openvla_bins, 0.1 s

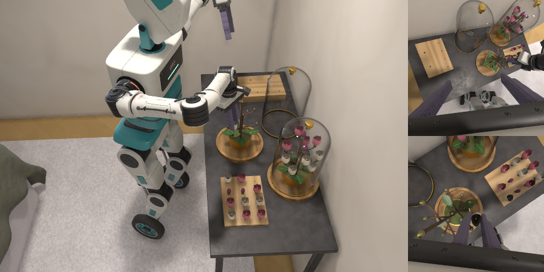R 130 -47 1539, 17 75 64, -64 58 -50, 24. L 116 -459 1582, 23 87 44, -16 48 -86, 128. Base. Camera 1336, -1 -66 -75

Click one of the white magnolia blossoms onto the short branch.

129 132 132 128 128 128 39 128 128 128 128 128 128 255 128 128 128
